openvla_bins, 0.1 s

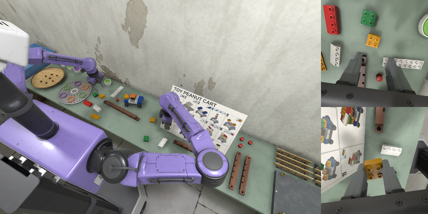R 42 101 867, 0 61 79, -25 76 -59, 31. L -437 -137 1106, 1 61 79, 58 -65 49, 46. Base. Camera 896, 0 -61 -79

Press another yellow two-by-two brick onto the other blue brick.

116 114 139 128 127 127 0 116 127 131 128 131 133 125 128 128 128
